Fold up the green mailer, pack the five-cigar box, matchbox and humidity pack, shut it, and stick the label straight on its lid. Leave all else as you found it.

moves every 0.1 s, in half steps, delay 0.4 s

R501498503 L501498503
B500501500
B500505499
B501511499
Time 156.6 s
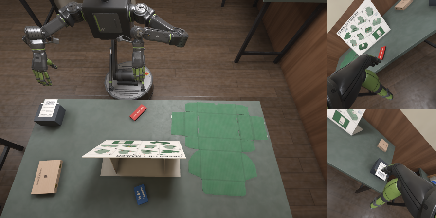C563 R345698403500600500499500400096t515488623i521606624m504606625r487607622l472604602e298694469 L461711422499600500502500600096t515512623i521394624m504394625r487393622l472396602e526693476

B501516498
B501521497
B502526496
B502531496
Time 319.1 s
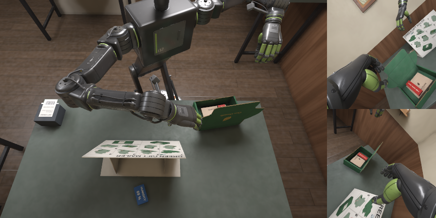C563 R517652312501600500598499517077t514501625i521593625m504593626r487593622l473593608e426623330 L601642384493594466519535592031t515476624i521430625m504430625r487430621l473428609e616633496

B520454496
B518460496
B515466497
B512474498
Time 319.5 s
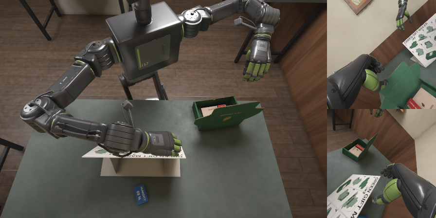C563 R498652289501600500599499516077t514501625i521593625m504593626r487593622l473593608e407623308 L584642360493594466520534592031t515476624i521430625m504430625r487430621l473428609e600633472

B508481499
B505489499
hold
hold
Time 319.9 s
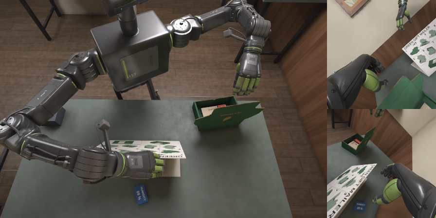C563 R485652275501600500599499515077t514501625i521593625m504593626r487593622l473593608e393623294 L571642345492594466521534591031t515476624i521430625m504430625r487430621l473428609e588633455

hold
Re498488503
Re497468508
Re495460511
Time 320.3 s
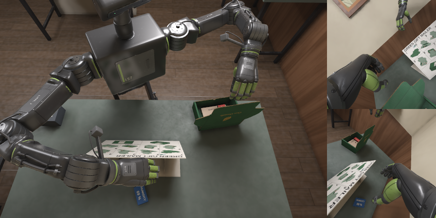C563 R482652271501600500599499515077t514501625i521593625m504593626r487593622l473593608e389623289 L569642341492594466521534591031t515476624i521430625m504430625r487430621l473428609e584633450

R497498501e497458512
R499498504501500498500e500452514
Re502452516
Re504456515
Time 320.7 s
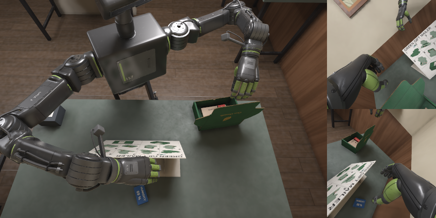C563 R483652272500600500599500515077t514501625i521593625m504593626r487593622l473593608e389619290 L569642342492594466521535591031t515476624i521430625m504430625r487430621l473428609e585633450

Re506456516
Re509456516
R499496502e512456518
Re514456519
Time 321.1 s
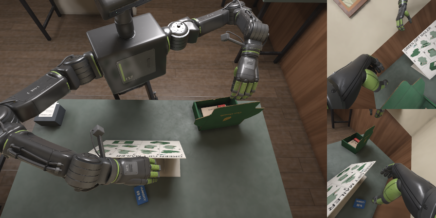C563 R483652272501600500599499515077t514501625i521593625m504593626r487593622l473593608e388610293 L569642342492594466521535591031t515476624i521430625m504430625r487430621l473428609e585633450

R499498502e515462517
Re511476509
hold
hold
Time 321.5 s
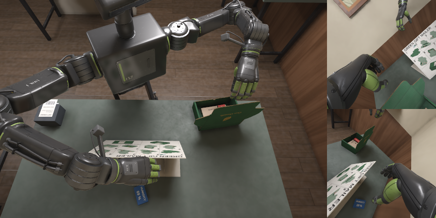C563 R483652272500600500599499515077t514501625i521593625m504593626r487593622l473593608e390600297 L569642342492594466521535591031t515476624i521430625m504430625r487430621l473428609e585633450

hold
hold
R486536481500494500500e493542478
R475576459500486500500e489584459
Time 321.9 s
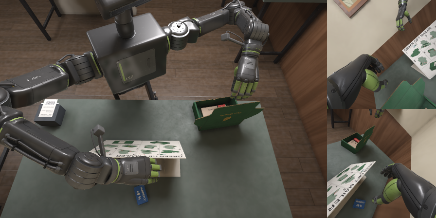C563 R483652272500600500599500515077t514501625i521593625m504593626r487593622l473593608e392594299 L569642342492594466521535591031t515476624i521430625m504430625r487430621l473428609e585633450

R468594447501484498500e490600457
R470592448498486499500e496592466
R473592458498488499500
R477592466500488500500
